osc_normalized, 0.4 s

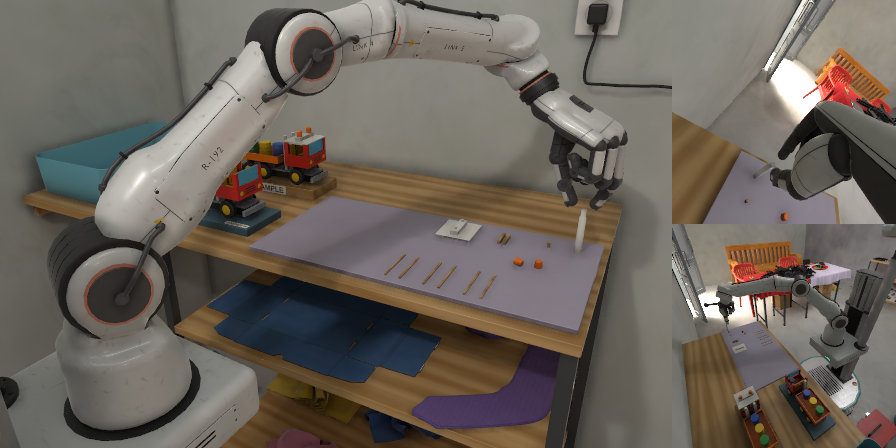R 705 -418 118, 1 -5 -100, -3 -100 5, 6, tips 21 47 176, 22 87 178, 9 61 106, -14 57 93, -31 56 85. Base. Camera -258 -545 465, 76 51 -40, 55 -84 -3

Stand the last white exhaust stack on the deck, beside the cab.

[0.027, -0.012, -0.107, 0.000, 0.000, 0.000, 1.00, 0.000, 0.031, 0.000, 0.007, -0.030, 0.001, 0.000, 0.000, 0.000, 0.000, 0.000, 0.000, 0.000, 0.000, 0.000, 0.000, 0.000, 0.000]
